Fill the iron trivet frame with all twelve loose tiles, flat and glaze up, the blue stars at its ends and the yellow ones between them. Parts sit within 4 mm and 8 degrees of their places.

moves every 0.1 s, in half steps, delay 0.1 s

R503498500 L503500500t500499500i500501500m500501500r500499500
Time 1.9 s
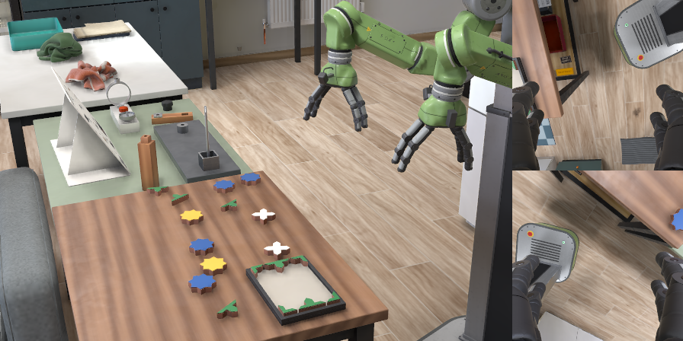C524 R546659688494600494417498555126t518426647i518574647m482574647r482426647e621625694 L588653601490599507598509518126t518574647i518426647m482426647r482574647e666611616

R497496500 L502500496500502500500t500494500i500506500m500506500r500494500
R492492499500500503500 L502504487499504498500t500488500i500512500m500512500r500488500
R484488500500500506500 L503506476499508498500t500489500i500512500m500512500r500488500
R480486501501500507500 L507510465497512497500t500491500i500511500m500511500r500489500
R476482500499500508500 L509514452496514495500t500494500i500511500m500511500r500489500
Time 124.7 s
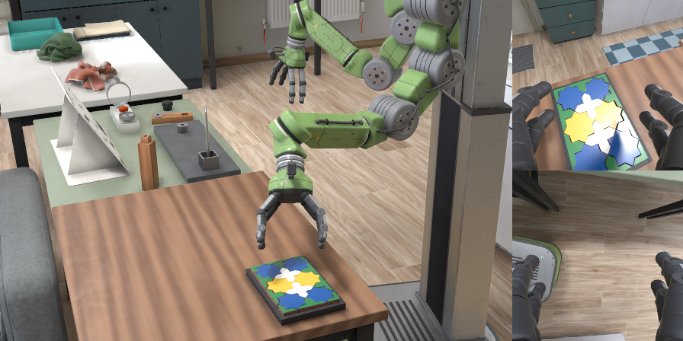C524 R519679811480598506459486590126t518426647i518574647m482574647r482426647e590654774 L513678571497565424400500504111t518563647i518437647m482436647r482564647e578649661

L517468514t500507500
L509484508t500504500i500497500m500498500
Lt500502499
hold
Lt500499500
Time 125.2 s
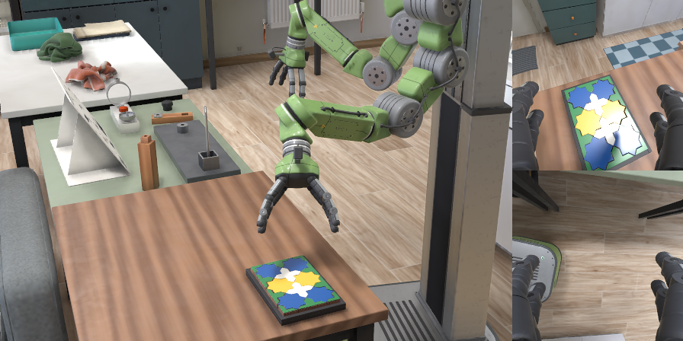C524 R519679811480598506459486590126t518426647i518574647m482574647r482426647e590655774 L516673574497565424400500503126t518574647i518426646m482426646r482574646e581648663

hold
hold
hold
hold
hold
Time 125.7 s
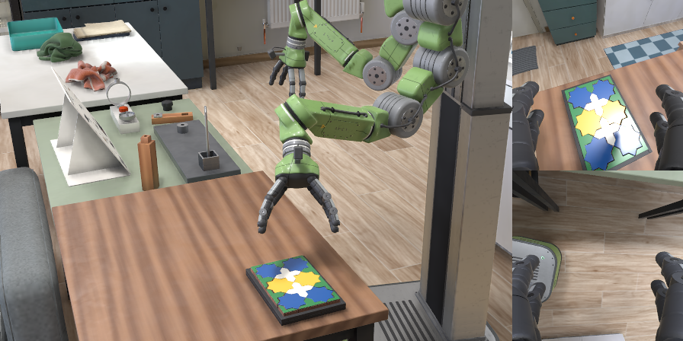C524 R519679811480598506459486590126t518426647i518574647m482574647r482426647e590655774 L516673574498565424400500503126t518574647i518426646m482426646r482574646e580648663

hold
hold
hold
hold
hold
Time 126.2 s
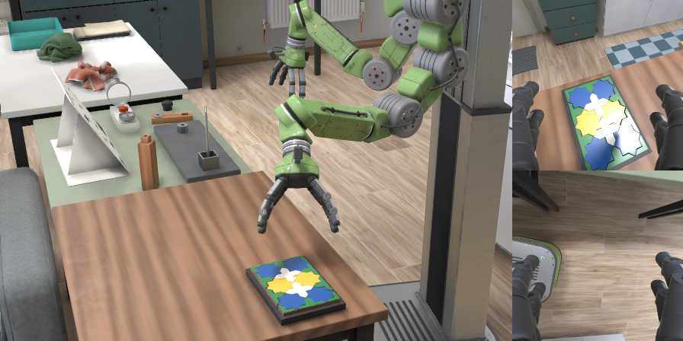C524 R519679811480598506459486590126t518426647i518574647m482574647r482426647e590655774 L516673574498565424400500503126t518574647i518426646m482426646r482574646e580648663

done
